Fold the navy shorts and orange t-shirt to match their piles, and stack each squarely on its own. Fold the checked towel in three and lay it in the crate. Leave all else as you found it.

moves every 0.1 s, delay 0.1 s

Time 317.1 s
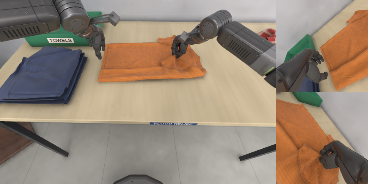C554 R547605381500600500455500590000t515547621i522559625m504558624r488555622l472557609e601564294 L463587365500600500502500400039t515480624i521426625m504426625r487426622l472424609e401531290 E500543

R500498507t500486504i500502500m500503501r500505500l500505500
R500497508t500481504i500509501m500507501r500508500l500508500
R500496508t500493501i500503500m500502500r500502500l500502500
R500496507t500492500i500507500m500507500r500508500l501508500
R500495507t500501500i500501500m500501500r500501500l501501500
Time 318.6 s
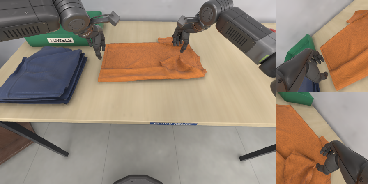C554 R548597388500600500466500594037t515521625i521573625m504573625r487573622l472575609e595559298 L463587365500600500502500400039t515480624i521426625m504426625r487426622l472424609e401531290 E500543

R501493499
hold
hold
hold
R503493497501503500500t500499500i500501500m500501500r500501500l500501500
R506486494502507500500t500498500i500502500m500502500r500502500l500502500
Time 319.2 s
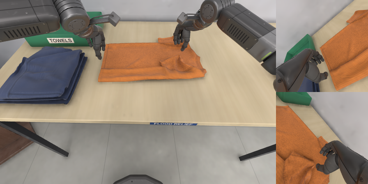C554 R548595388500600500468500595037t515521625i521573625m504573625r487574622l472576609e595557298 L463587365500600500502500400039t515480624i521426625m504426625r487426622l472424609e401531290 E500543

R510478491504511501500
R511474490504514501500t500498500i500502500m500502500l500502500
R512474490504514501500t500498500r500501500
R510477491504512500500m500502500r500501500
R507483493503509500500i500501500m500501500l500501500
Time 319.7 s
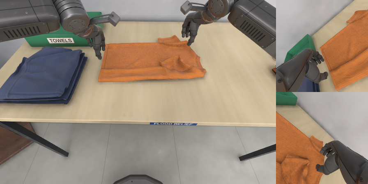C554 R554584385499600507489493599042t515518625i521576625m504575625r487576622l472578609e602554295 L463587365500600500503500400039t515480624i521426625m504426625r487426622l472424609e401531290 E500543

R505487495501507500500
R502492497
R501496498500501500500
hold
hold
hold
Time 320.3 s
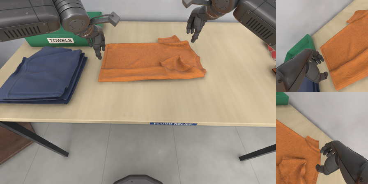C554 R556580383500600509498491600044t515518625i521576625m504576625r487576622l472579609e604552293 L463587365500600500502500400039t515480624i521426625m504426625r487426622l472424609e401531290 E500543

B506500500
B516499501
B528499501
B538499502
B547499502
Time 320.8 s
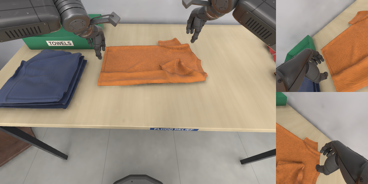C554 R556579384500600509498491600044t515518625i521576625m504576625r487576622l472579609e603552293 L463587366500600500502500400039t515480624i521426625m504426625r487426622l472424609e402532290 E500543

R499500501 B552498502
B555498502
B554498502
B552498502
B546499502
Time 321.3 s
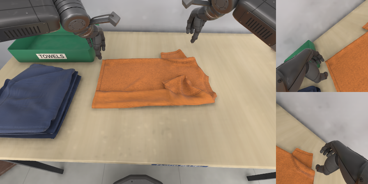C554 R556580383500600508497492600044t515518625i521576625m504576625r487576622l472579609e603552290 L463587365500600500503500400039t515480624i521426625m504426625r487426622l472424609e401531287 E500543

B538499502
B528499501
B518499500
hold
hold
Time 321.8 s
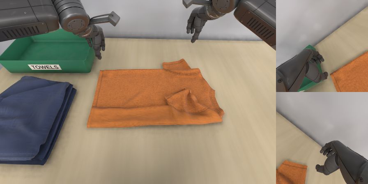C554 R556580382500600508498492600044t515518625i521576625m504576625r487576622l472579609e604551292 L463587364500600500503500400039t515480624i521426625m504426625r487426622l472424609e401531288 E500543

hold
hold
hold
hold
hold
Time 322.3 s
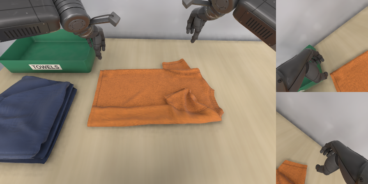C554 R556580383500600508497492600044t515518625i521576625m504576625r487576622l472579609e604552293 L463588365500600500502500400039t515480624i521426625m504426625r487426622l472424609e402531290 E500543

hold
hold
hold
hold
E500510
E500529
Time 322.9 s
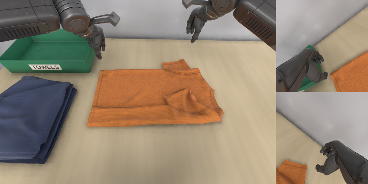C554 R556580383500600508498492600044t515518625i521576625m504576625r487576622l472579609e604552293 L463587365500600500503500400039t515480624i521426625m504426625r487426622l472424609e401531290 E500543

E500546
E500547
hold
hold
hold
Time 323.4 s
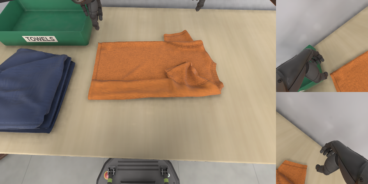C564 R556577386500600508498492600044t515518625i521576625m504576625r487576622l472579609e604549296 L463584368500600500502500400039t515480624i521426625m504426625r487426622l472424609e402528293 E500553

hold
hold
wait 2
R497502497499499500500 L502501497
R493507494498497500500i500499500 L504504495l500501500
R489512491497495500500 L506509492499500500500i500501500m500501500
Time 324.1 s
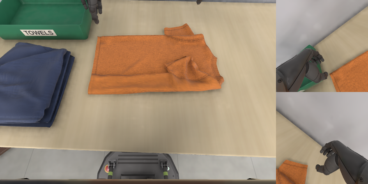C566 R555577385500600507497493600044t515518625i521576625m504576625r487576622l472579609e604549296 L464585368500600500502500400039t515480624i521426625m504426625r487426622l472424609e402528293 E500554

R488516490496494499500t500501500m500499500l500499500 L508511490t500499500i500502500r500501500
R488518490495493499500 L508513491499499500500t501496500
R488521490494493499500r500499500 L507514492498499500500t500499500m500501500r500502500l500501500
R490521492495493500500m500499500 L505515493t500498500i500501500m500501500
R492523494495493500500t500501500i500499500l500499500 L504516494t500494499i500504499m500503499
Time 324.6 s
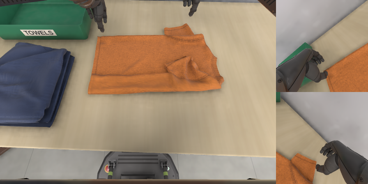C566 R549587381501600499485501599042t515518625i521575625m504575625r487576622l472578609e603552297 L467592364500600497503497400035t515478624i521428625m504427625r487427622l472425609e403530295 E500554

R495524495496495500500 L503517496t500500501i500501500m500501500
R497523496 L502517497t500501500l500501500e504507504
R498522497 L502516497e503505503
R499518498 L501514498
R499514499 L500510498
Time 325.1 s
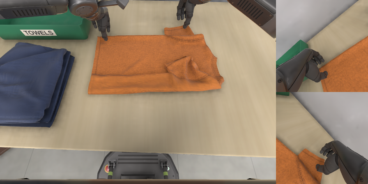C566 R547600379501600494479506598041t515519625i521575625m504575625r487576622l472577609e602558297 L469601362500600497503497400033t515477624i521429625m504429625r487428622l472426609e404534296 E500554

R499509499 L499506499
L500503499
R500500499
Re499496501
hold
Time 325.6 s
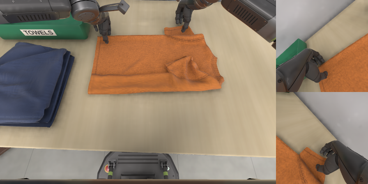C566 R547604379501600495479506598041t515519625i521575625m504575625r487576622l472577609e602560296 L469604362500600497503497400034t515478624i521429625m504429625r487428622l472426609e404536297 E500554

hold
R500502498 L499501499
R500503499 L499502499
R500504499 L499503499
R499503499 L500503499
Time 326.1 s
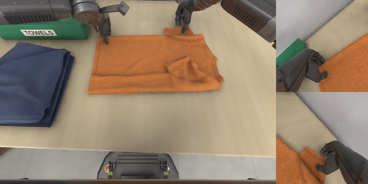C565 R547605379501600495480505598041t515519625i521575625m504575625r487576622l472577609e602560296 L469605362500600497503497400034t515478624i521429625m504429625r487428622l472426609e404536297 E500554

R499503499 L500503499
R500503499 L500503499
hold
R500501499
Li500499500
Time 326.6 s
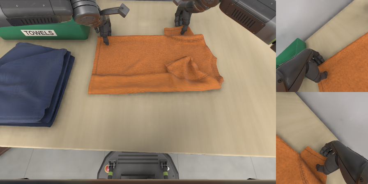C565 R547606379501600495479505598040t515519625i521574625m504575625r487576622l472577609e602561296 L469606363500600497503497400034t515478624i521429625m504429625r487428622l472426609e404537298 E500554

hold
Rt500502500i500498500m500498500r500497500l500498500 Lt500498500i500501500m500502500r500502500l500502500
Rt500505499m500499500r500494500l500494500 Lt501496500m500501500r500506500l500506500
Rt501510498i500495499m500497499r500494500 Lt501490498i500504499m500502499
Rt501511498i500494499m500497499r500495500l500495500 Lt502483496i500508498m500504499
Rt501511498i500493499m500497499 Lt502481495i499511498m500505499r500502500l501502500
Rt501514496i499491498m500495499r500498500l500498500 L500501497t502482495i499510498m500506499r500502500
Rt501515496i499490498m500495499r500498500l500498500 Lt501488496i500507499m500505499r500503500l500503500
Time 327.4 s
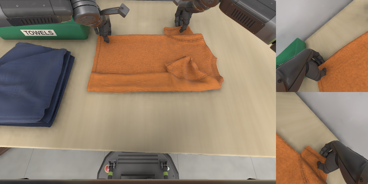C565 R547606379501600495479505598025t516530623i521569625m504571624r487568622l472571609e602561296 L469606363500600497503497400014t516463621i521437623m504433624r487434622l472432609e404537297 E500554

Rt501513496i500491498m500494499r500497500l500497500 Lt500494498i500505499m500505499r500504500l500504500
Rt500506499m500496500r500496500l500496500 L499499498t500499500i500503500m500503500r500504500l500505500
Rt500503499i500496500m500496500r500496500l501496500 Lr500504500
Rt500501500r500496500l501496500 L499500498t499500501m500501501r500503500l500503500
Rt500502500m500497500r500496500l500496500 L500500498t499499500i500504499m500502500r500503500l500502500
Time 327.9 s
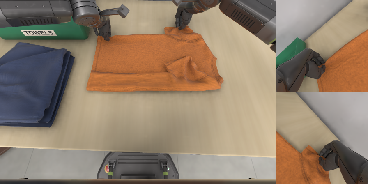C565 R547607379501600495479505598003t517544619i521560623m504564624r487564622l472566609e602561296 L469606362500600497503497400002t517457620i521441623m504439623r487439622l473437610e404537297 E500554

L500500498m500502500l500502500
Rt500502500m500498500r500497500l500497500 L500500498t500499500i500503500r500502500l500502500
Rt500503499i500496499m500498500 Lt500497499i500504499m500502500
Rt500504499i500495499m500497500r500498500l500498500 L499500498t500493498i500506499m500503500
Rt500507497i500493498m500497499 Lt501489496i500509497m500504499r500501500l500501500
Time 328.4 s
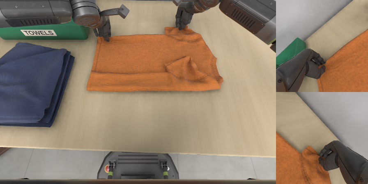C565 R547607379501600495480505598001t517544620i521559624m504561624r487559622l473561609e602561296 L469606361500600497503497400001t516457621i521442624m504441624r487442622l472441609e404537297 E500554

Rt501515493i500489496m500495498r500499500l500499500 L500500498t501485493i500511496m500505498
Rt502516493i499488496m500495498r500498500l500499500 Lt502483492i499513495m501506498r500502500l500502500
Rt502516493 L500500497t502482491
Rt502517493i499487496m501495499l500498500 Lt502481491i499514495
Rt502517492i500486495m501495499r500498500 Lm500506498r500501500l500501500
Rt502518491i500485494m501494498l500498500 L499501498i500515495r500501500
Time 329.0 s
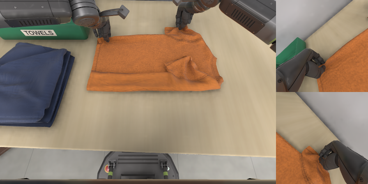C565 R547606379501600495479505598000t516545621i520559625m504558624r487557622l472559609e602561296 L469606361500600497503497400000t517457621i521441624m505443624r487444622l472443609e403537297 E500554

Rt502518491i499484494m500494498r500498500l500498500 Lt502480491r500502500l500501500
Ri499484494m500494498 Li499516494m500506497l500502500
Lm500507497
Rt503519491m500494498r500499500l500499500 Lt501479490i498517494r500501500
Ri499484494r500498500l500499500 Lr500501500
L500501499
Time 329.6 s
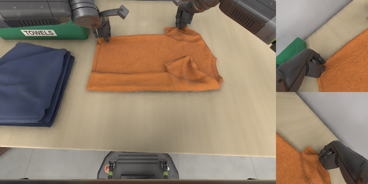C565 R547606379501600495480505598000t516546621i521559625m504556624r487554622l472556609e602561296 L469606361501600497503497400000t517457622i521441625m504444624r487447622l472445610e403537297 E500554

Rt502520490i499483493m500493497l500498500 Lt502478489m501507497r500501500l500501500
Li500518493r500501500
hold
Rr500499500
R500499499 Lt502477489m500508497
R500497500
R501494500i499482493 L500500499r500501500
R501491501 Ll500501500
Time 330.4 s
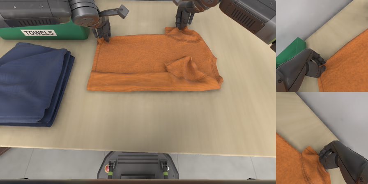C565 R547606379501600495480505598000t516547621i521559625m503555624r487552622l472554609e602561297 L469606361500600497503497400000t517457622i521442626m504444625r487448622l472446609e403537297 E500554

R501489502 L500499499
R501488502501499500500t503519490 L500498498
R502488502502498500500m501493497 L500497498
R503488501502497500500 L500497499
R502489501502497500500 L500497499
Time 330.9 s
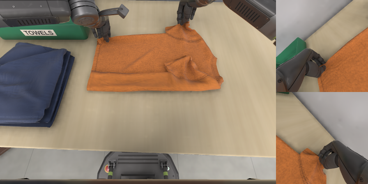C566 R548601380501600496478504597000t516547621i522557625m503556624r487552622l472554609e602559296 L469605360500600497503497400000t517457622i521441626m504444625r487449622l472447609e403537296 E500554

R502490502502497501500 L500497499
R502491502502497501500 L500497499
R502493501502498500500 L499497500
R501495500
hold
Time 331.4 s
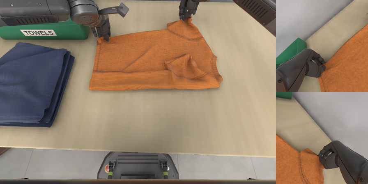C565 R549597381500600499473501596000t516547621i522557625m504556624r487552622l472554609e603558296 L469604360500600497503497400000t517457622i522441626m504444625r487449622l472447609e403536296 E500554

L500499499
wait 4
R499499499
hold
R499499499
hold
hold
R500495497501501501500 L500497498
R500490494502502501500 L500495498501500500500
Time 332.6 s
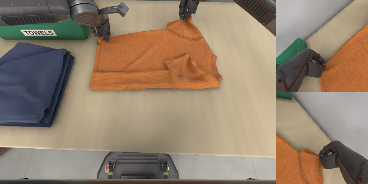C565 R549597381501600500473501596000t516547621i522557625m504556624r487552622l472554609e603558296 L469604361500600497503497400000t517457622i522441626m504444625r487449622l472447609e403536296 E500554

R500485489502503500500 L499492497502500500500
R499481486502504500500 L499491496502500500500
R499481484503506501500 L499490495503500500500
R499482482503506501500 L500491495503500500500
R500483481503506500500e510492493 L500491494503500500500
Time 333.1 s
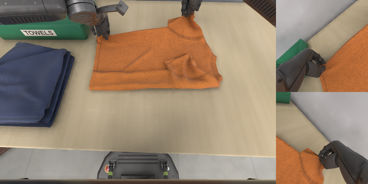C565 R548590376499600504479496598000t516547621i522557625m504556624r487552622l472554609e607556293 L469601359500600500503500400000t517457622i522441626m504444625r487449622l472447609e402535295 E500554

R500484480503506500500e510492493 L500492493502500500500e499494497
R500487479503507501500e510495492 L500493492503500500500
R500489478504507501500 L500493492503500500500t502477488
R500491476504506500500 L500494491503500500500
R500493476503506500500 L499495491503500500500
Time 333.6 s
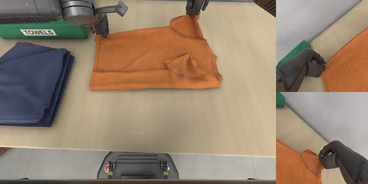C566 R549582366499599510491490599000t516547621i522557625m504556624r487552622l472554609e613553289 L469597356500600505503505400000t517457622i522441626m504444625r487449622l472447609e400532293 E500554

R499495476503506500500 L500497491503500500500
R499495476503505500500 L500497491503500500500
R500496476503505500500 L500497491503500500500
R501498475503506500500 L500498490503500500500
R499501476503505500500 L500500491503500500500
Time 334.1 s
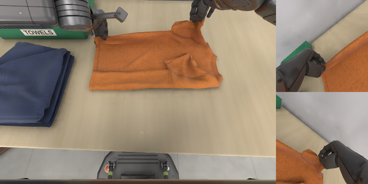C566 R549580354500599517502483599000t516547621i522557625m504556624r487552622l472554609e617553285 L469595352500599511503511401000t517457622i522441626m504444625r487449622l472447609e398532292 E500554

R499504476503504499500 L499501491503500501500
R500507477503504499500e504501495 L499501491503500501500
R500509477503504500500e504502494 L500502491503500500500
R499510478503504500500e503504496 L500502491503500500500
R499511479503504499500 L500502491503500500500
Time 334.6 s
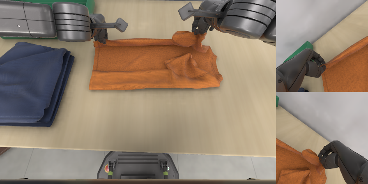C566 R549583342502597523510477597000t516548621i522557625m504556625r487552622l472554609e620554281 L469596348499599517503517401000t517457622i522441626m504444625r487449622l472447609e396533291 E500554

R499513480502505499500 L500504493502500500500
R500513480502505499500 L500504493502500500500
R499515481502504500500 L499504493503500500500
R499516483502504500500 L499505493e500502500
R499515486502504499500 L500505494502500500500e501501501
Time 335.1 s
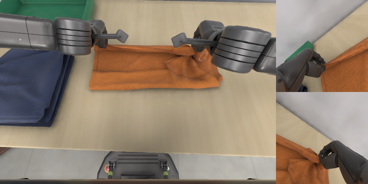C566 R549590332505596527517472594000t516548621i522556625m504556625r487552622l472554609e620558281 L469598345499598521503521402000t517457622i522441626m504444625r487449622l472447609e395535291 E500554

R500514488502504499500 L501504496502500500500
R500511491501503500500 L500504497
R500507494501502500500 L500503498501500500500
R500503497 L499501498
hold
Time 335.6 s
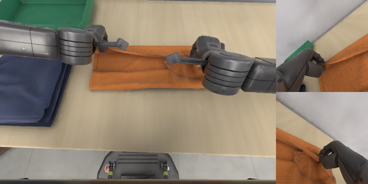C566 R549596327507595530523469592000t516548621i522556625m504556625r487552622l472554609e619563281 L469601343499597524503524403000t517457622i522441626m504444625r487449622l472447609e395537291 E500554

hold
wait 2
R499502497498500500500 L500500498499500500500
R499505495496500501500 L500501497498500500500t502477489
R500505493494500501500t502512495i498488496m501495498r500501500l500501500 L500501496498500500500t500484493i499514495m500505498r500498500l500498500
R500502492493500502500t500498501i498497499m501500500r500505500l500505500 L500501494498500500500t499498499i499506498m500500499r500494500l500495500
